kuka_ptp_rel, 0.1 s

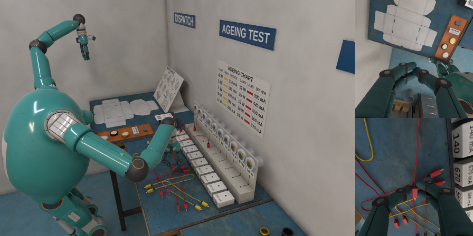R joints 47 60 -28 103 65 -102 67, 463 -329 45, 2 -5 -100, 89 -46 4, 6, tips 0 -11 144, 12 11 146, -12 14 146. L joints 22 131 7 75 -52 112 -91, 330 511 466, 0 0 -100, 0 -100 0, 0, tips 0 6 145, 12 -3 146, -12 -3 146. Torso joints 460. Base. Camera -40 -1202 824, 47 76 -45, 84 -54 -3

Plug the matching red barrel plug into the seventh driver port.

R: PTP_REL {A1 -2.56, A2 2.47, A3 1.67, A4 4.02, A5 -1.36, A6 3.46, A7 4.09}
R: GRIP(0.0)
L: PTP_REL {A1 0.13, A2 -0.02, A3 -0.03, A4 0.05, A5 -0.02, A6 0.04, A7 0.05}
L: GRIP(0.5)
